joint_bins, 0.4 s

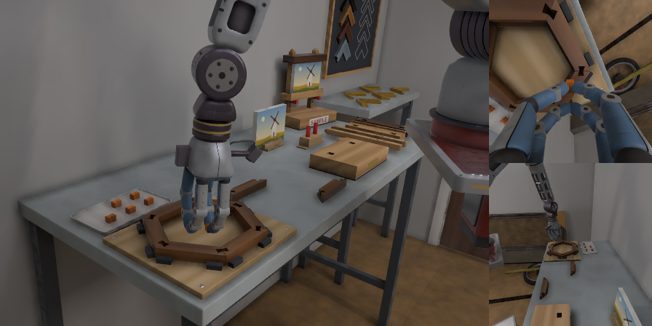R joints -22 47 115 3 13 -102, 667 197 901, 8 4 -100, -52 85 0, 3, tips 18 -9 147, 18 10 147, -18 5 146, -18 -6 145. Torso joints 553. Base. Camera 527 835 1252, 11 -93 -35, -99 -13 5

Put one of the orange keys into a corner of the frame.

122 133 134 127 118 137 0 128 128 128 128 128 128 128 128 128 128 128 128 128 128 128 128
